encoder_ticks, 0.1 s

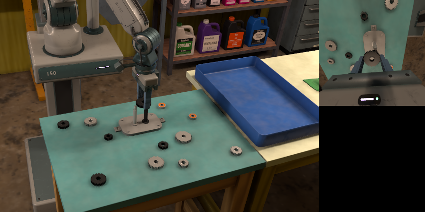R joints -4 33 27 112 -23 40 -49, 483 201 915, 0 0 -100, -100 -7 0, 48. Torso joints 535. Base. Camera 1510 -170 1676, -75 31 -58, 34 94 7
2005,2425,2358,3325,1784,2500,1494,48,535,0,0,2048

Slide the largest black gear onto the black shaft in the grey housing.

1992,2425,2375,3339,1766,2494,1534,38,535,0,0,2048
